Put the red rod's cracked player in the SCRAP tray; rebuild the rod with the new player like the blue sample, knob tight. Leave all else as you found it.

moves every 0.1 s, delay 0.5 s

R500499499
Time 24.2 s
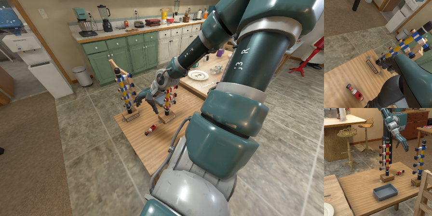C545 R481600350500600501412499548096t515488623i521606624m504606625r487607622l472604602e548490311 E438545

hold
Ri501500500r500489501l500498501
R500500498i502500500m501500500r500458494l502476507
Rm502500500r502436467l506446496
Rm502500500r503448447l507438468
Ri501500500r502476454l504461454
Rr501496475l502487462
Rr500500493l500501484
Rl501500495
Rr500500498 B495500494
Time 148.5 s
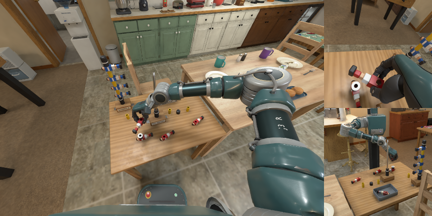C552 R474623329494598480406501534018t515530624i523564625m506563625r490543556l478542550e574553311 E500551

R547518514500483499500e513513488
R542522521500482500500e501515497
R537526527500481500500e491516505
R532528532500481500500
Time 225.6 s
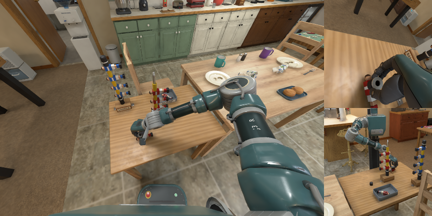C552 R467650320500600500406500533020t515526625i524560626m506562626r490541561l478540555e563563314 E500551

R500500496
R500500496
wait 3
R499500499500499500500t501504499i500498499m500499499e498496501
R499500499500498500500t501500500i500500501m500499500e496492502
R499500499500499500500t500499500i500501500m500501500e498496501
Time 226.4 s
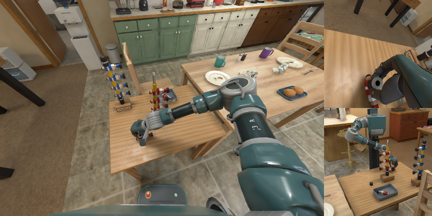C552 R468650319500600500406500533020t514526625i524560626m506562626r490541561l478540555e564564314 E500551

R499499499500501500500t500498500i500502500m500502500
R500499499t500498500i500502499m500503500
R500497500500499500500t500497500i500503500m500503500
R499490500t500493500i499511500m500508500r500500502l500500502
R499481499501500500500t500489500i499516500m500513500r500499503
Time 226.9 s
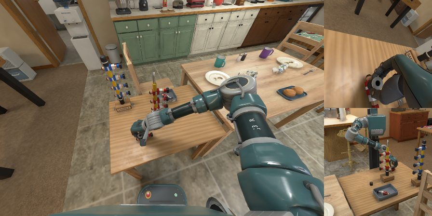C552 R467650319500600500405500532021t515526625i524561627m506563626r490541561l478540555e563562315 E500551

R499477498i500514499m500512499r500499504
R499478499500501499500t500496499l500500502
R499487499m500503500r500500502
R499495499500501500500r500500502
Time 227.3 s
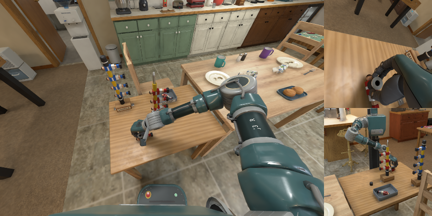C552 R468650319500600499405500532026t515523625i524563626m506565626r490541561l478540555e563562314 E500551

Rl501499502
hold
Rl501499501
R500501500499504500500
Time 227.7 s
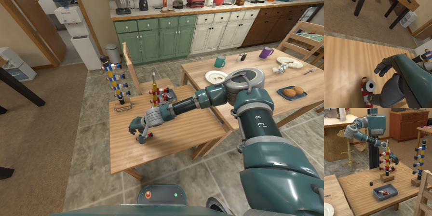C552 R467641319500600500406500533050t514514624i524579625m506578625r490540565l478540558e564555315 E500551

R501501501497509501500
R502501502496513502500
R503500502495516502500
R503501502495517503500
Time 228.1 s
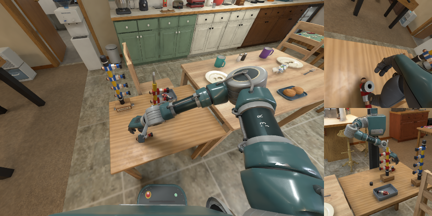C552 R468640319500600500406500534050t515515624i524579625m506579625r490540566l479539560e564555314 E500551

R504501502495518503500e510515495
R505502502495518504500
R505502503495518504500
R505503503495518505500
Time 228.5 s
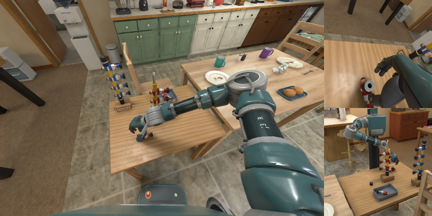C552 R468641320498600496411500546050t515514624i524579625m506579625r490540566l479539560e568560313 E500551

R505502504495517505500
R507503503496517506500
R508503504496517506500
R509504504495516507500
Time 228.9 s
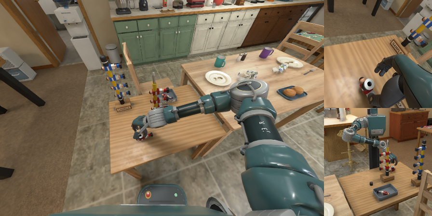C552 R470641321490599489426500567050t515514624i524579625m506579625r490540566l479539560e573567311 E500551

R510504505496515508500
R509504503497512508500e515512487
R507503502498509506500e511508490
R503501501499505503500
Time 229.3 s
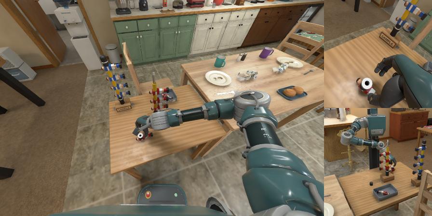C552 R473642322479597486445500583050t515514624i524579625m506579625r490540566l479539560e578576306 E500551

hold
hold
hold
R495499497501500496500m500501500
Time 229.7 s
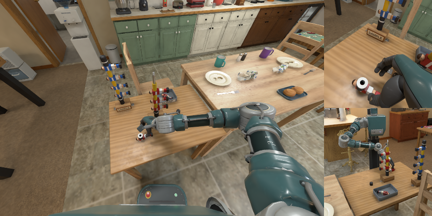C552 R476643324465593486462500593050t515514624i524579625m506579625r490540566l479539560e584581301 E500551

R491497495503500491500
R487495493505500487500
R485495492506500484500
R484495491506500483500
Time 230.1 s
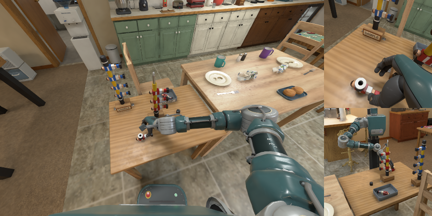C552 R477644325464592487465500594050t515514624i524579625m506579625r490540566l479539560e584582301 E500551

R485495491506500483500
R487495493505500486500e463489515
R490496494504499490500e471491510
R494497496502499494500
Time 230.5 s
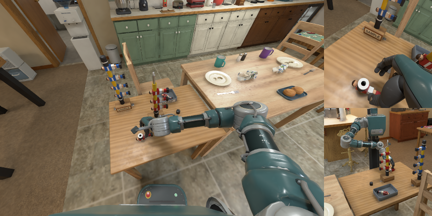C552 R473642323479597492465500594050t514514624i524579625m506580625r490540566l479539560e574581307 E500551

hold
hold
hold
hold
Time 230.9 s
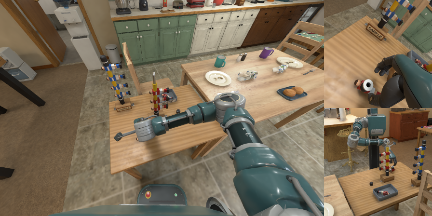C552 R469641320498600499465500594050t514514624i524579625m506580625r490540566l479539560e559577313 E500551

R499508500
R499517500501501500500
R499521499
R499520499
R499517499
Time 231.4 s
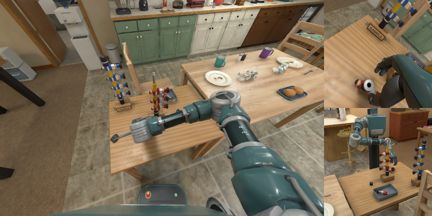C552 R468640320500600500465500594050t514514624i524579625m506580625r490540566l479539560e557577313 E500551

R499514499
R499508499
hold
hold
